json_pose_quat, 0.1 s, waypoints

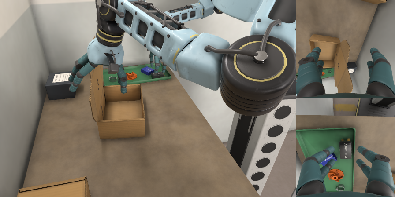R 265 -323 59, 1 0 -100, -17 99 0, 53, tips 19 -34 131, 19 36 131, -19 36 131, -19 -35 131. L 482 150 250, 30 -17 -94, 93 26 25, 112, tips 19 66 131, 19 -66 131, -19 -66 131, -19 66 131. Base. Camera 393 693 554, -7 -83 -55, -100 8 -1
{"right": {"position": [0.265, -0.323, 0.059], "rotation": [0.005, -0.084, 0.996, 0.001], "gripper": 0.053, "thumb": [0.019, -0.034, 0.131], "index": [0.019, 0.036, 0.131], "middle": [-0.019, 0.036, 0.131], "ring": [-0.019, -0.035, 0.131]}, "left": {"position": [0.482, 0.150, 0.250], "rotation": [0.175, 0.609, 0.773, 0.026], "gripper": 0.112, "thumb": [0.019, 0.066, 0.131], "index": [0.019, -0.066, 0.131], "middle": [-0.019, -0.066, 0.131], "ring": [-0.019, 0.066, 0.131]}, "base": [0.000, 0.000, 0.000]}

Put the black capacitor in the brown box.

{"right": {"position": [0.264, -0.323, 0.038], "rotation": [0.011, -0.079, 0.997, 0.002], "gripper": 0.046, "thumb": [0.019, -0.031, 0.131], "index": [0.019, 0.032, 0.131], "middle": [-0.019, 0.032, 0.131], "ring": [-0.019, -0.032, 0.131]}, "left": {"position": [0.482, 0.151, 0.250], "rotation": [0.173, 0.606, 0.776, 0.025]}}
